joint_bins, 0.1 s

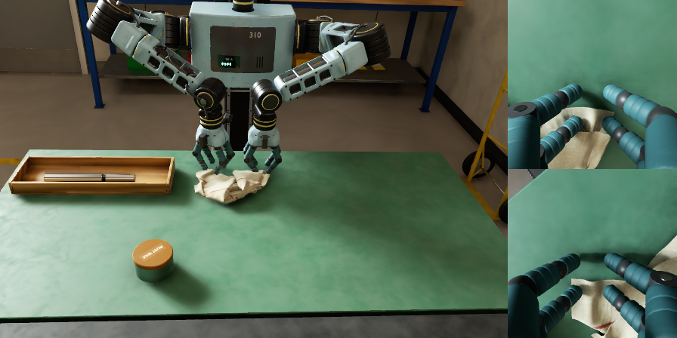R joints 116 26 -127 111 110 -59 13, 400 -81 17, -6 4 -100, 53 85 0, 22, tips 18 -19 131, 19 19 131, -19 19 131, -19 -19 131. L joints 107 24 -116 107 -76 68 166, 401 53 16, -6 0 -100, 0 100 0, 19, tips 18 18 131, 19 -17 131, -19 -18 131, -19 18 131. Torso joints 656. Base. Camera 1448 -41 706, -83 6 -56, 4 100 4

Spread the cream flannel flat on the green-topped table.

128 128 128 128 128 128 128 50 128 128 128 128 128 128 128 128 128 128 128 128 128 128 128 128 128 128 128 45 128 128 128 128 128 128 128 128 128 128 128 128 128 128 128 128
